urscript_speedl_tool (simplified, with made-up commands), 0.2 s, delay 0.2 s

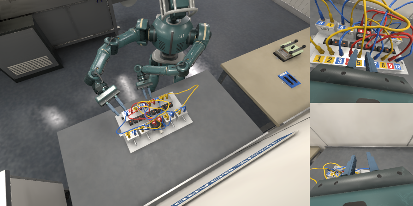R -155 688 347, 65 40 -64, -70 0 -72, 32. L -33 962 600, 31 53 -79, -93 -1 -38, 23. Base. Camera 1955, 1 87 50, 100 -1 0

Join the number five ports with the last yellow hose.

right: speedl(in_tool([0.000, 0.000, 0.000, 0.00, 0.00, 0.00]), a=5)
right: rq_move(181)
left: speedl(in_tool([0.204, -0.001, -0.157, 0.00, -0.43, 0.01]), a=5)
left: rq_move(201)
set_base([0.000, 0.000, 0.00])
